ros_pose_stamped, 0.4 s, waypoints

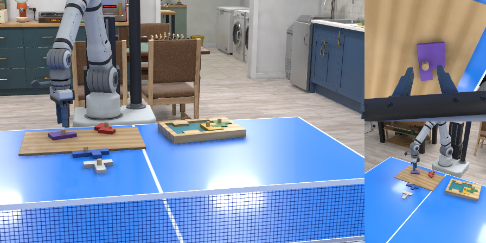R 428 -151 88, 0 0 -100, -93 -37 0, 42. Camera 2318 -30 581, -95 16 -26, 16 99 0
pose: {position: {x: 0.4283, y: -0.1506, z: 0.0881}, orientation: {x: 0.828, y: -0.561, z: -0.002, w: 0.000}}
gripper: {position: 0.0424}

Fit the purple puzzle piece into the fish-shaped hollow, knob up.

pose: {position: {x: 0.4273, y: -0.1493, z: 0.0554}, orientation: {x: 0.830, y: -0.558, z: -0.002, w: 0.001}}
gripper: {position: 0.0264}
